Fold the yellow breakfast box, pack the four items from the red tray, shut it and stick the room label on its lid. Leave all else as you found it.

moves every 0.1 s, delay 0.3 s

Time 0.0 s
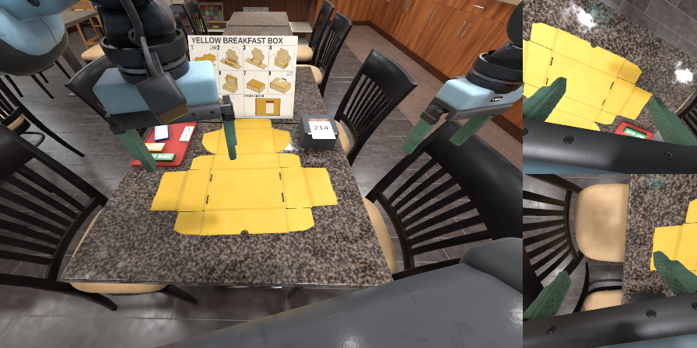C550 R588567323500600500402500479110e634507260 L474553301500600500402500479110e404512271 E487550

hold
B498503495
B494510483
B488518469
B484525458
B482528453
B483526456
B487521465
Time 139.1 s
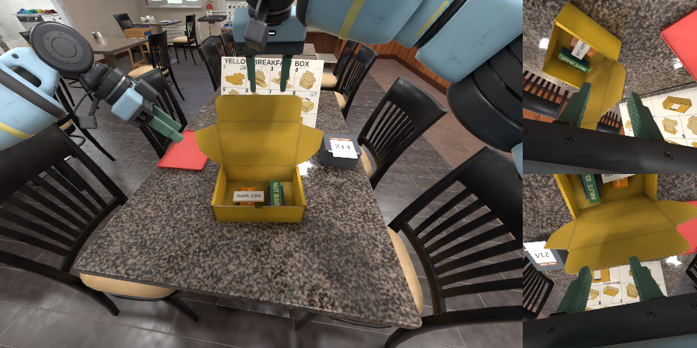C544 R504538355500595530400500501050e557514291 L452562353559580513474504596050e391547283 E500544

hold
hold
hold
hold
hold
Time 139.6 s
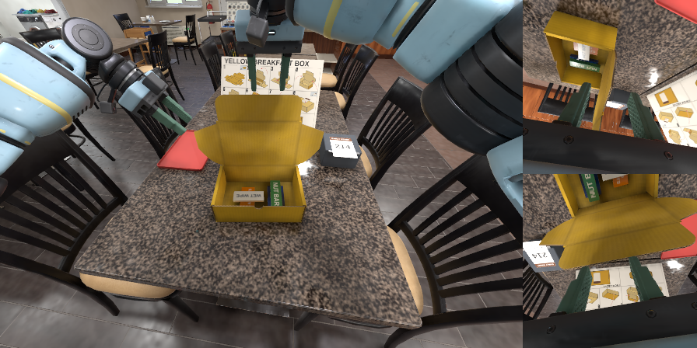C544 R505539358500596527400500501050e554514291 L453561358563578504497497600050e397546287 E500544

R500499500
hold
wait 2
R500504500
R501508500
R501510501500501500500
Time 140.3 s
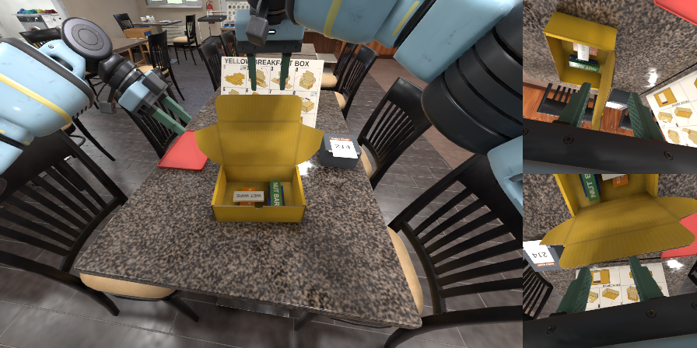C544 R505539358500596528400500501050e554514290 L453561358563578504497497600050e397546287 E500544

R501510501
R500507496
R500504490
R500507486500500500500
R500510483501500500500
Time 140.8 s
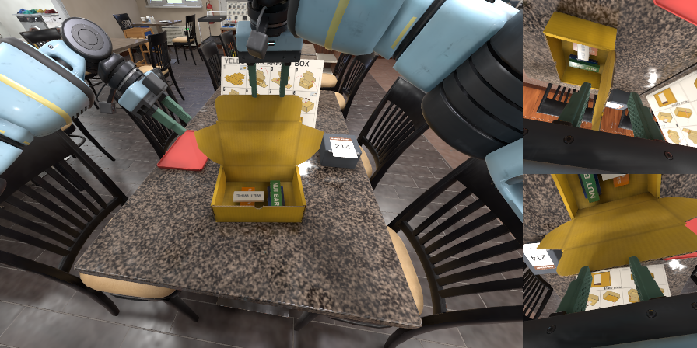C544 R505542357500596528400500502050e557516292 L453561358563578504497497600050e397546287 E500544

R500516480503500499500
R500523479505500499500
R500532481507499499500
R500540487509499499500
R500539493511499499500
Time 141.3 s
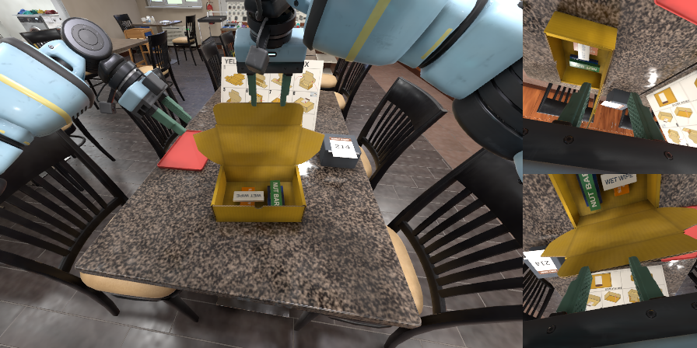C544 R505545347500594535400499502050e568518293 L453561358563578504497497600050e397546288 E500544

R500536497512500499500
R500534503513500500500
R500533510513499500500
R500529517512500499500
R500523519511500499500
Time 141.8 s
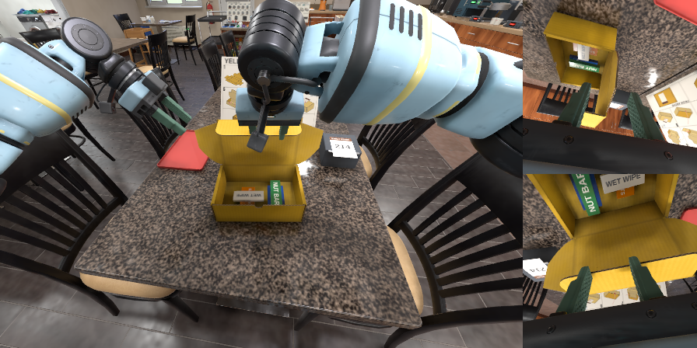C544 R505563344501584555400499502050e578527294 L453561358563578504497497600050e397546287 E500544

R500513512507500500500
hold
hold
hold
R500485486491500499500
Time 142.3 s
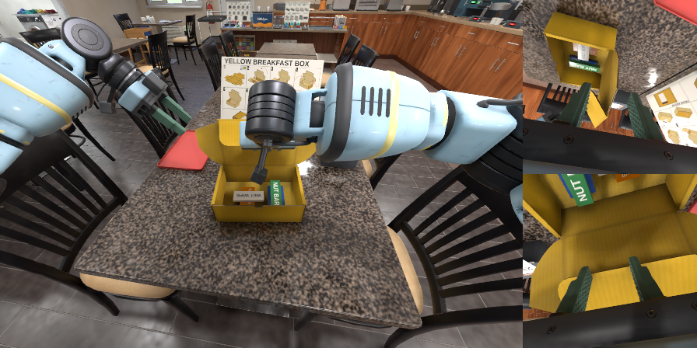C544 R505573350501574567400499502050e579532294 L453561358563578504497497600050e397546287 E500544

R500468473482500499500
R500455478481500500500
R502452489481502501500
R511460498481508506500
R521474502481516511500
R533489506481525516500
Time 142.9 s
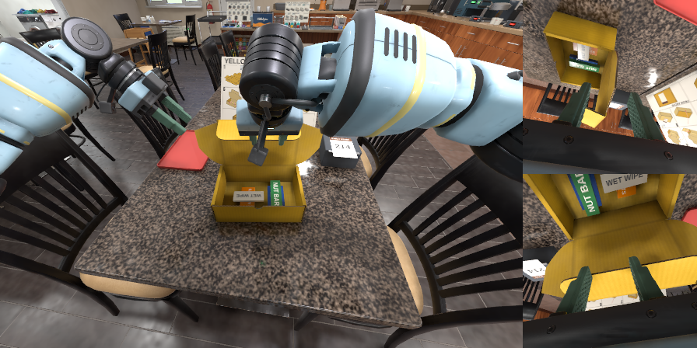C544 R505558342501587548400500502050e576522293 L453561358563578504497497600050e397546287 E500544

R539499508480531519500
R541503509480533520500
R540503510481534520500
R540503511481534520500
R539505513481534520500 L500499500
